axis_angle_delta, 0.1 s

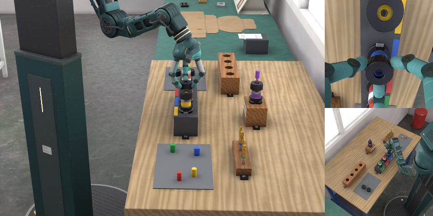R 17 -505 141, 0 0 -100, -7 100 0, 39, tips 0 -28 151, 25 14 152, -24 14 152. Base. Camera -1470 -1361 849, 76 49 -42, 54 -84 -1

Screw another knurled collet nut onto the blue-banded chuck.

position: 0.0 0.1 0.0; rotation: 0.02 0.00 1.00 22.5; gripper: 3.9; thumb: 0.0 0.0 0.0; index: 0.0 -0.1 0.0; middle: 0.0 -0.1 0.0
base: 0.0 0.0 0.0
